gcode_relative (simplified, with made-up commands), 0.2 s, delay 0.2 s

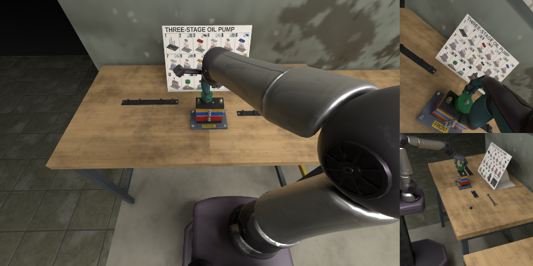R 504 139 159, 3 0 -100, 100 4 3, 39, tips 15 18 124, 24 72 125, 6 73 125, -10 43 56, -22 42 50. Camera 14 156 593, 57 1 -82, 2 -100 0

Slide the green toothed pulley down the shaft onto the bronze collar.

G91 G1 X0.0 Y0.0 Z0.0 A0.0 B0.0 C0.0 S56.8
M100 (thumb) 0.0 -9.0 0.1
M100 (index) 0.2 9.7 0.2
M100 (middle) 0.0 9.8 0.2
M100 (ring) 0.1 -1.2 2.1
